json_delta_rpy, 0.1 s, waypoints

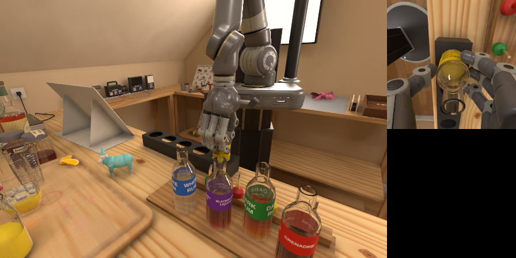R 403 -103 109, 0 0 -100, 91 -42 0, 55, tips 0 -38 178, 30 23 177, 0 40 178, -30 25 177. Base. Camera 947 -42 373, -89 -25 -37, -26 97 -3

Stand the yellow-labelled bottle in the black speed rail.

{"arm": {"position": {"x": 0.1, "y": -0.6, "z": 18.7}, "grip": 0.51, "thumb": {"thumb_x": 0.0, "thumb_y": -12.6, "thumb_z": -1.5}, "index": {"index_x": 0.0, "index_y": 19.1, "index_z": 1.0}, "middle": {"middle_x": 0.0, "middle_y": 15.6, "middle_z": 0.0}, "ring": {"ring_x": 0.0, "ring_y": 20.5, "ring_z": 0.5}}, "base": {"forward": 0.5, "left": 0.0, "turn_left": 0.0}}
